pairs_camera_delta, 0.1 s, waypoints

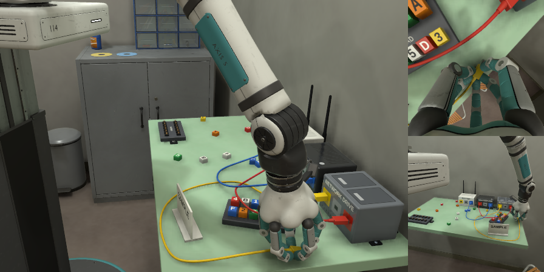R 165 211 674, 19 88 43, -7 45 -89, 12, tips 0 -14 146, 24 -7 144, 8 11 146, -8 12 145, -13 -5 145. Base. Camera 472, 1 -92 -39

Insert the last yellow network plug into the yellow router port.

position x=-4 y=-13 z=-3 rotation rx=-0.5 ry=-0.5 rz=+1.3 grip=-12 thumb thumb_x=+0 thumb_y=+11 thumb_z=-6 index index_x=-13 index_y=+3 index_z=-5 middle middle_x=-9 middle_y=-13 middle_z=-9 ring ring_x=+7 ring_y=-11 ring_z=-7 little little_x=+12 little_y=+4 little_z=-7 | base forward=+0 left=+0 turn_left=+0.0
